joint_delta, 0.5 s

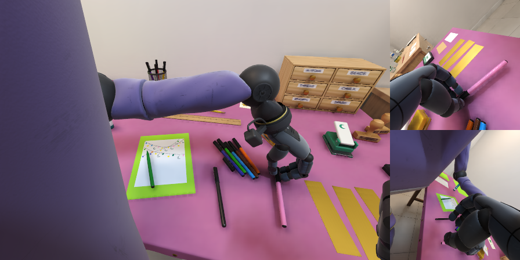R joints 121 13 -141 112 -149 -17 -124, 360 10 927, -6 21 -98, -23 95 21, 23, tips 17 21 105, 26 60 107, 7 60 107. L joints 30 30 -37 98 45 -66 -14, 488 161 778, -2 5 -100, -65 76 5, 6, tips 17 -28 105, 26 -50 106, 7 -50 106. Torso joints 332. Camera 205 73 1068, 44 67 -60, 83 -55 0

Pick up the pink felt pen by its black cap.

R500500500500500500500501t500500500i500500500m500500500 L510505505520506478511494t501496499i500503499m500502499
